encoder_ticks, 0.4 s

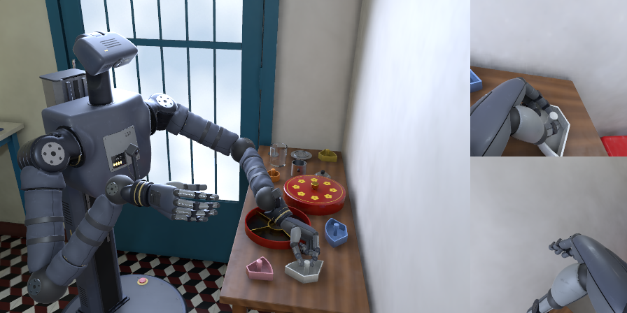R joints 25 26 -21 139 1 -62 105, 535 -114 300, 66 74 -12, 74 -62 25, 96, tips 15 -12 123, 21 106 124, 4 106 125, -13 107 122, -28 104 102. L joints 58 34 -71 84 15 -39 124, 717 93 41, 44 -69 -58, -84 -54 0, 4, tips 15 -33 124, 16 -60 126, 6 -43 74, -10 -40 66, -21 -40 59. Torso joints 592. Camera 1035 -767 786, -49 76 -43, 83 55 1
2330,2343,1814,3627,2057,1345,3243,96,15,-12,123,21,106,124,4,106,125,-13,107,122,-28,104,102,2702,2430,1243,3008,2224,1601,3457,4,15,-33,124,16,-60,126,6,-43,74,-10,-40,66,-21,-40,59,592

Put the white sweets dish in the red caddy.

2330,2343,1814,3627,2057,1345,3243,96,15,-12,123,21,106,124,4,106,125,-13,107,122,-28,104,102,2707,2433,1245,3018,2230,1589,3455,0,16,-45,121,17,-49,122,6,-43,68,-10,-40,61,-20,-40,55,592
